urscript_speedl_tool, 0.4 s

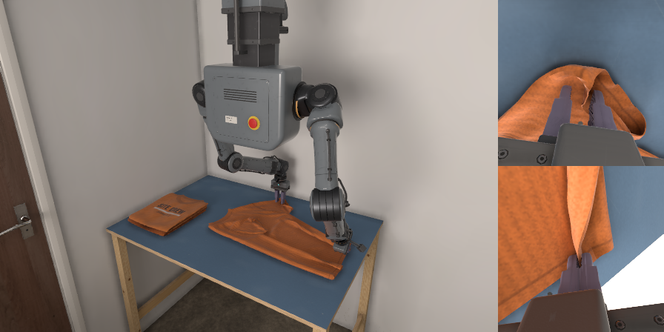R 409 869 1217, 35 77 53, 42 -64 64, 4. L 162 866 1669, 0 100 0, 84 0 -55, 24. Base. Camera 892, 0 37 93, 100 1 0

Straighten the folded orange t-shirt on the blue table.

speedl(in_tool([0.000, 0.000, 0.000, 0.00, 0.00, 0.00]), a=5) # right
rq_move(238) # right
speedl(in_tool([0.005, -0.003, -0.029, 0.00, 0.00, 0.00]), a=5) # left
rq_move(189) # left
set_base([0.000, 0.000, 0.000])
